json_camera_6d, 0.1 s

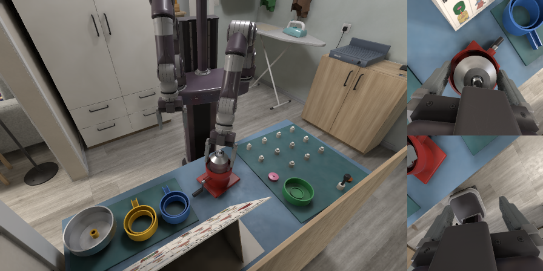R -131 -44 882, 2 85 52, -100 6 -6, 94. L 63 103 828, -11 96 25, -96 -17 23, 94. Base. Camera 740, -1 -77 -64
{"right": {"position": [-0.131, -0.044, 0.882], "rotation": [0.081, 0.521, -0.849, -0.996, 0.063, -0.057], "gripper": 0.094}, "left": {"position": [0.063, 0.103, 0.828], "rotation": [-0.262, 0.212, -0.942, -0.958, -0.172, 0.228], "gripper": 0.094}, "base": [0.000, 0.000, 0.000]}

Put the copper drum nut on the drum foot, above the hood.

{"right": {"position": [-0.131, -0.045, 0.882], "rotation": [0.081, 0.521, -0.850, -0.996, 0.063, -0.057], "gripper": 0.094}, "left": {"position": [0.064, 0.090, 0.821], "rotation": [-0.262, 0.211, -0.942, -0.958, -0.171, 0.228], "gripper": 0.094}, "base": [0.000, 0.000, 0.000]}
